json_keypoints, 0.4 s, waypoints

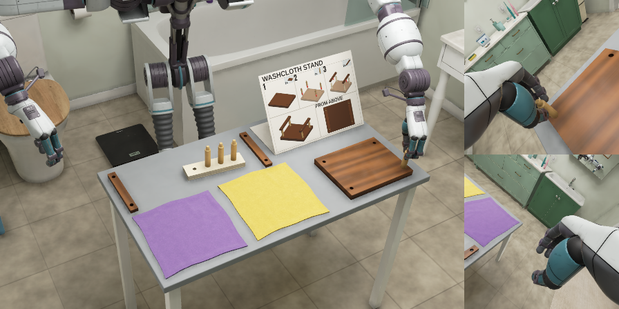R 578 -554 1119, 0 1 -100, 92 39 0, 40, tips 21 28 153, 34 88 155, 9 89 154. L 653 646 896, 0 0 -100, -99 14 0, 10, tips 21 -43 153, 35 -77 154, 9 -70 154. Base. Camera 1981 -495 2221, -72 26 -64, 32 95 2
{"right": {"points": [578.6, -555.1, 1238.7, 550.6, -566.0, 1118.7, 605.7, -542.6, 1118.7], "thumb": [21.4, 28.0, 153.2], "index": [33.6, 87.8, 154.7], "middle": [8.9, 88.7, 154.1]}, "left": {"points": [652.8, 645.9, 1015.7, 638.3, 647.6, 895.6, 667.7, 643.6, 895.7], "thumb": [21.4, -43.4, 152.8], "index": [34.5, -76.9, 154.2], "middle": [9.3, -70.0, 154.2]}, "base": [0.0, 0.0, 0.000]}

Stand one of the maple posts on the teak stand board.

{"right": {"points": [578.6, -555.0, 1238.6, 550.6, -565.9, 1118.7, 605.7, -542.5, 1118.6], "thumb": [21.5, 27.8, 153.2], "index": [33.8, 88.0, 153.9], "middle": [9.7, 88.6, 154.5]}, "left": {"points": [652.9, 645.9, 1015.7, 636.5, 647.9, 895.7, 669.7, 643.3, 895.8], "thumb": [21.3, -40.9, 153.0], "index": [34.7, -79.1, 154.4], "middle": [9.3, -72.1, 154.2]}, "base": [0.1, 0.1, 0.000]}
